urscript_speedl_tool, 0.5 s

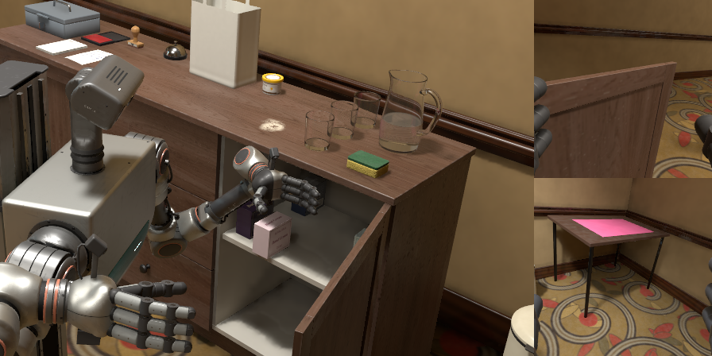R -76 631 853, 99 9 13, 14 -25 -96, 126, tips 0 -75 145, 23 74 147, 0 74 147, -23 74 147. L 113 857 1582, 40 0 -92, -92 -1 -40, 117, tips 0 68 145, 23 -66 146, 0 -66 146, -23 -66 146. Base. Camera 1240, 3 45 89, 100 -7 0

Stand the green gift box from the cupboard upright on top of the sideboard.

speedl(in_tool([0.000, 0.000, 0.000, 0.00, 0.00, 0.00]), a=5) # right
rq_move(0) # right
set_thumb([0.000, 0.000, 0.000]) # right
set_index([0.000, 0.000, 0.000]) # right
set_middle([0.000, 0.000, 0.000]) # right
set_ring([0.000, 0.000, 0.000]) # right
speedl(in_tool([-0.171, -0.101, -0.139, 0.59, -0.27, -0.04]), a=5) # left
rq_move(18) # left
set_thumb([0.000, 0.000, 0.000]) # left
set_index([0.000, 0.000, 0.000]) # left
set_middle([0.000, 0.000, 0.000]) # left
set_ring([0.000, 0.000, 0.000]) # left
set_base([0.000, 0.000, 0.000])
